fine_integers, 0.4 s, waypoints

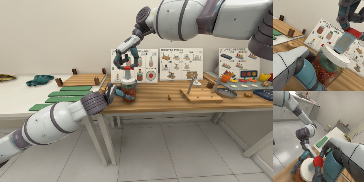R 743 199 212, 0 1 -100, -56 83 0, 20, tips 25 31 133, 25 85 135, 9 56 77. L 738 201 46, 61 -64 -47, -73 -69 0, 89, tips 22 0 155, 30 -109 155, 6 -110 155. Camera 267 22 380, 82 21 -53, 25 -97 0
74349,19909,21208,-9134,30004,77,1960,2469,3082,13322,2535,8518,13470,864,5647,7709,73755,20068,4579,21994,-9463,13215,8924,2201,-2,15497,2965,-10918,15505,589,-11014,15473

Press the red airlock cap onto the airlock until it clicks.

74362,19905,20293,-9135,30003,75,466,2559,3995,13029,2650,7652,13137,864,5647,7775,73780,20042,4576,21977,-9412,13207,7459,2455,-3113,15596,2873,-8629,15333,619,-9914,15381
